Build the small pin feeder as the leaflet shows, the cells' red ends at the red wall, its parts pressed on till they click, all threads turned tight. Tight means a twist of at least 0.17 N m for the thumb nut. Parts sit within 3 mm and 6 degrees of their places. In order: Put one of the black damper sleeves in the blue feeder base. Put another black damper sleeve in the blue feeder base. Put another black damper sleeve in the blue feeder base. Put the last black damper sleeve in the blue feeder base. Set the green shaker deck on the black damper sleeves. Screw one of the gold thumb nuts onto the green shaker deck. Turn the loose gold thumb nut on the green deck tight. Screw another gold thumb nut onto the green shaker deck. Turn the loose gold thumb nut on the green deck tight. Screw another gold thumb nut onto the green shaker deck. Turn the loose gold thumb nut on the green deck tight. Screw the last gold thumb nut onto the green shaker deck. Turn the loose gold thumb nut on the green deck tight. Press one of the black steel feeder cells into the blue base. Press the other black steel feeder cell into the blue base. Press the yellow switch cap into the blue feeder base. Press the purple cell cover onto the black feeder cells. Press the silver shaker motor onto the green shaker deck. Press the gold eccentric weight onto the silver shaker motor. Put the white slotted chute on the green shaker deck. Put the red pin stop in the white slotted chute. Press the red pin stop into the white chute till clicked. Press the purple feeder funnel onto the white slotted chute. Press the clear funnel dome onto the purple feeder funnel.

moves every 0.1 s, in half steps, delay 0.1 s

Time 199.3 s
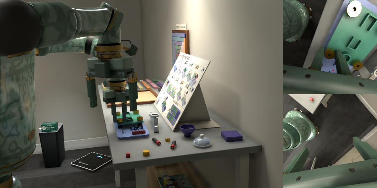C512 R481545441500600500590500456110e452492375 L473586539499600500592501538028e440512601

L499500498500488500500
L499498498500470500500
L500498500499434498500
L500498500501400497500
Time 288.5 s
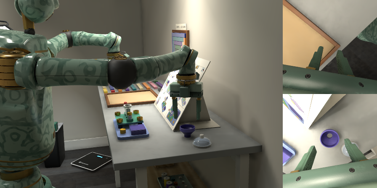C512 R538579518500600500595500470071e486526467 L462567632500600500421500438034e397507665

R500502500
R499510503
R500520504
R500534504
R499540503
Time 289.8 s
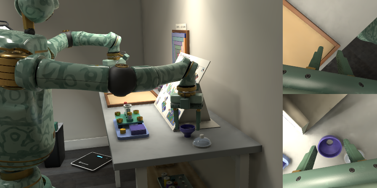C512 R538590519500600500596500470055e485532469 L462568632500600500421500438034e397507665

R499500498500500500490
R500496500500500500490
R498480501500500500490
R493460504
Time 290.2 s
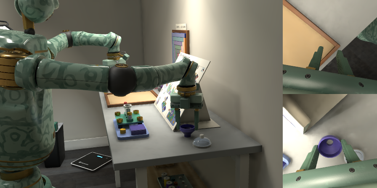C512 R538588519500600500595500470054e485531469 L462568632500600500421500438034e397507665

R471448518
R444446534
R425452546501502502500
R416458551
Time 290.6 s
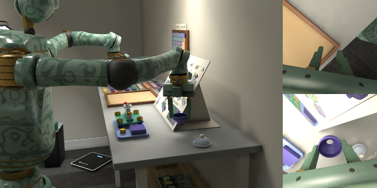C512 R528577526501600500595499470054e486525466 L462568632500600500421500438034e397507665

R412462556
R411462557498502501500
R411462557
R412462556501502502500
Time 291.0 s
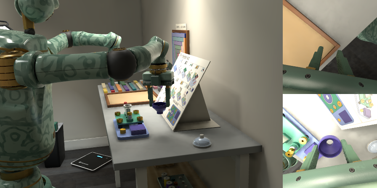C512 R509569538501600500595499469054e486518469 L462568632500600500421500438034e397507665

R412460556501502502500
R411462554
R414468555500502500500
R419478552
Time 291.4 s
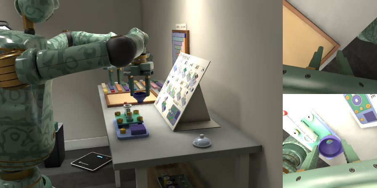C512 R490561550501600500594499467054e485509478 L462568632500600500421500438034e397507665

R439496538501502502500
R462512523
R483512510
hold
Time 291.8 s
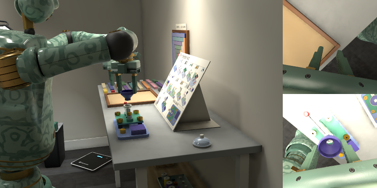C512 R481562556500600500594500466054e484508483 L462568632500600500421500438034e397507665

hold
hold
R499514498
R499526498
R499526498
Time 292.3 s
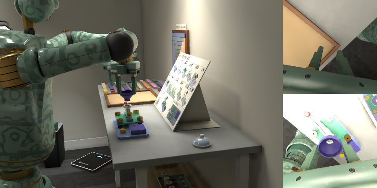C512 R481564556500600500594500466054e484510483 L462568632500600500421501438034e397507665

R497520499
R497510499
hold
R500500500
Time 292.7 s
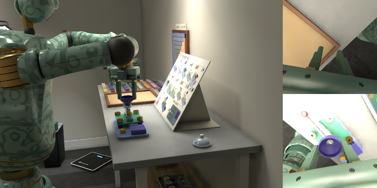C512 R481568556500600500594500466054e484512483 L462568632500600500421500438034e397507665

hold
hold
R497508499
R497516499
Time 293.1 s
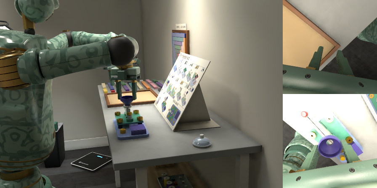C512 R481568556500600500594500466054e484513483 L462568632500600500421500438034e397507665

R499518498
R499524498
R500526500
hold
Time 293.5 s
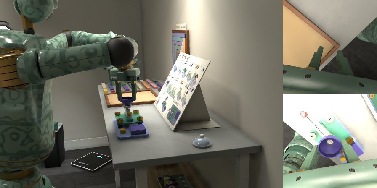C512 R481569556501600501594499466054e484513483 L462567632501600500421501438034e397507665

R499524498
hold
hold
R499512498
R498502501
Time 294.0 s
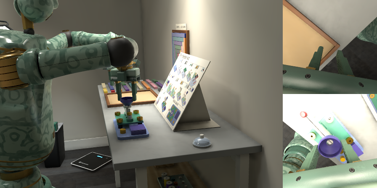C512 R481569556501600501594500466054e484513483 L462568632500600500421501438034e397507665

R498498501
hold
hold
hold
